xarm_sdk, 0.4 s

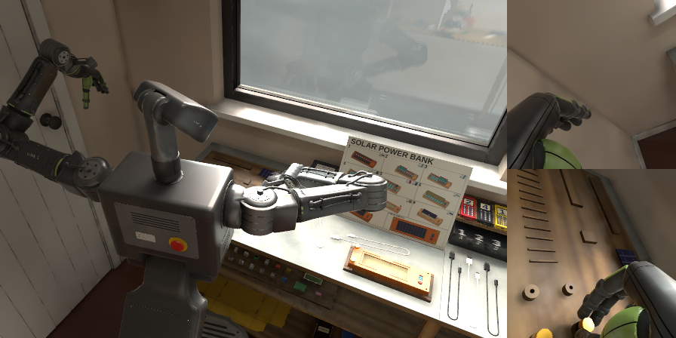R 450 -190 36, 2 2 -100, 79 61 3, 8, tips 15 35 124, 24 58 125, 7 59 125, -10 40 63, -21 39 56. L 402 446 394, 0 0 -100, -100 0 0, 96, tips 15 12 123, 21 -106 124, 4 -106 125, -13 -107 122, -28 -104 102. Base. Camera -596 -346 1006, 77 17 -62, 24 -97 3
right.set_servo_cartesian([450.2, -190.2, 36.0, 178.5, -0.3, 127.8])
right.set_gripper_position(74)
right.move_thumb(15.4, 35.2, 124.1)
right.move_index(23.6, 58.3, 125.1)
right.move_middle(6.7, 58.8, 125.0)
right.move_ring(-9.7, 40.3, 62.7)
right.move_little(-20.7, 39.0, 56.4)
left.set_servo_cartesian([402.1, 446.2, 394.0, 179.9, -0.1, -90.0])
left.set_gripper_position(850)
left.move_thumb(15.1, 12.0, 123.1)
left.move_index(21.1, -105.6, 124.2)
left.move_middle(4.0, -106.2, 125.3)
left.move_ring(-12.5, -106.9, 121.5)
left.move_little(-28.1, -104.4, 102.2)
base.move(0.0, 0.0, 0.0)

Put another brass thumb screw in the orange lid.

right.set_servo_cartesian([449.9, -190.0, 39.5, 178.5, -0.3, 127.8])
right.set_gripper_position(0)
right.move_thumb(16.1, 43.9, 121.5)
right.move_index(23.2, 55.5, 124.3)
right.move_middle(6.4, 54.9, 123.3)
right.move_ring(-9.7, 40.3, 59.2)
right.move_little(-20.6, 39.5, 53.2)
left.set_servo_cartesian([402.0, 446.1, 394.1, 179.9, 0.0, -90.0])
base.move(-0.1, 0.0, 0.0)
